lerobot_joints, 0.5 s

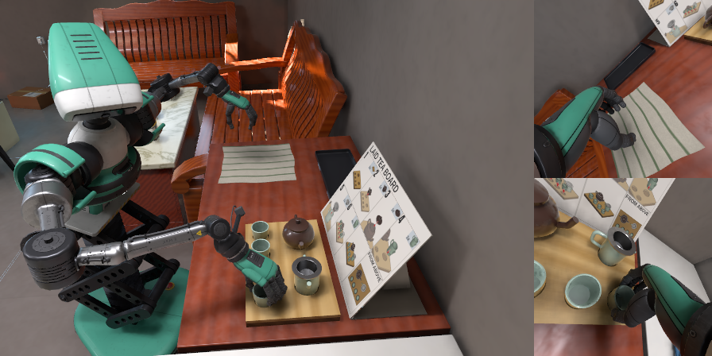R joints 103 55 -94 93 62 -60 49, 649 -258 53, -2 -2 -100, 100 -5 -2, 45, tips 15 17 124, 21 75 125, 4 77 125, -12 70 121, -27 72 110. L joints 116 103 -76 136 81 -82 42, 414 360 200, 0 1 -100, -99 -16 0, 55, tips 15 -12 124, 21 -82 125, 4 -82 125, -12 -82 122, -28 -85 110. Torso joints 153. Base. Camera 833 -862 803, -22 81 -55, 97 23 -4
{"right_j1.pos": 103.3, "right_j2.pos": 54.9, "right_j3.pos": -93.6, "right_j4.pos": 93.1, "right_j5.pos": 61.9, "right_j6.pos": -60.5, "right_j7.pos": 49.1, "right_grip.pos": 46, "right_thumb_x.pos": 15.0, "right_thumb_y.pos": 16.6, "right_thumb_z.pos": 124.2, "right_index_x.pos": 21.3, "right_index_y.pos": 75.0, "right_index_z.pos": 125.2, "right_middle_x.pos": 3.8, "right_middle_y.pos": 77.3, "right_middle_z.pos": 125.2, "right_ring_x.pos": -12.1, "right_ring_y.pos": 70.3, "right_ring_z.pos": 121.4, "right_little_x.pos": -27.3, "right_little_y.pos": 72.5, "right_little_z.pos": 109.6, "left_j1.pos": 116.0, "left_j2.pos": 103.0, "left_j3.pos": -76.3, "left_j4.pos": 136.0, "left_j5.pos": 81.3, "left_j6.pos": -82.0, "left_j7.pos": 41.7, "left_grip.pos": 57, "left_thumb_x.pos": 15.1, "left_thumb_y.pos": -12.2, "left_thumb_z.pos": 124.3, "left_index_x.pos": 21.1, "left_index_y.pos": -81.9, "left_index_z.pos": 125.5, "left_middle_x.pos": 3.9, "left_middle_y.pos": -82.1, "left_middle_z.pos": 125.3, "left_ring_x.pos": -12.2, "left_ring_y.pos": -82.4, "left_ring_z.pos": 122.1, "left_little_x.pos": -27.7, "left_little_y.pos": -84.9, "left_little_z.pos": 109.6, "t1.pos": 153.2, "forward.pos": 0.0, "left.pos": 0.0, "turn_left.pos": 0.0}

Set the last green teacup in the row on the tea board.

{"right_j1.pos": 103.4, "right_j2.pos": 54.6, "right_j3.pos": -93.6, "right_j4.pos": 92.7, "right_j5.pos": 62.2, "right_j6.pos": -61.0, "right_j7.pos": 48.7, "right_grip.pos": 51, "right_thumb_x.pos": 15.1, "right_thumb_y.pos": 13.6, "right_thumb_z.pos": 124.5, "right_index_x.pos": 21.2, "right_index_y.pos": 77.7, "right_index_z.pos": 125.4, "right_middle_x.pos": 3.8, "right_middle_y.pos": 79.3, "right_middle_z.pos": 125.1, "right_ring_x.pos": -12.1, "right_ring_y.pos": 73.3, "right_ring_z.pos": 121.3, "right_little_x.pos": -27.3, "right_little_y.pos": 75.6, "right_little_z.pos": 109.6, "left_j1.pos": 116.0, "left_j2.pos": 103.2, "left_j3.pos": -76.3, "left_j4.pos": 136.0, "left_j5.pos": 81.3, "left_j6.pos": -81.9, "left_j7.pos": 41.6, "left_grip.pos": 57, "left_thumb_x.pos": 15.2, "left_thumb_y.pos": -11.8, "left_thumb_z.pos": 125.0, "left_index_x.pos": 21.0, "left_index_y.pos": -82.2, "left_index_z.pos": 125.5, "left_middle_x.pos": 3.9, "left_middle_y.pos": -82.2, "left_middle_z.pos": 125.3, "left_ring_x.pos": -12.3, "left_ring_y.pos": -82.2, "left_ring_z.pos": 122.0, "left_little_x.pos": -27.7, "left_little_y.pos": -84.6, "left_little_z.pos": 109.3, "t1.pos": 153.1, "forward.pos": -0.1, "left.pos": 0.0, "turn_left.pos": 0.0}
